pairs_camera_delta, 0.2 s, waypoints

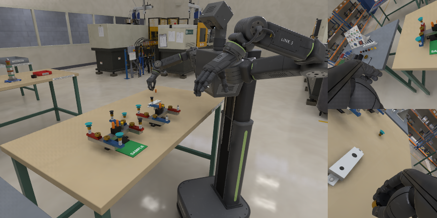R -94 -163 1652, 0 93 37, -65 28 -71, 7, tips 12 29 105, 21 48 106, 6 50 105, -8 35 48, -18 34 43. L 148 -57 626, 0 93 36, 97 -9 22, 81, tips 13 10 103, 18 -89 104, 3 -89 105, -11 -90 102, -24 -88 86. Base. Camera 521, 0 -93 -36

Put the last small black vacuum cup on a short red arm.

R: position x=+28 y=+19 z=-67 rotation rx=-1.1 ry=-17.7 rz=-7.6 grip=-7 thumb thumb_x=+3 thumb_y=+15 thumb_z=-5 index index_x=-3 index_y=-9 index_z=-3 middle middle_x=-1 middle_y=-6 middle_z=-3 ring ring_x=+0 ring_y=+0 ring_z=+0 little little_x=+0 little_y=+1 little_z=+0 | L: position x=+0 y=+0 z=+0 | base forward=+0 left=+0 turn_left=+0.0
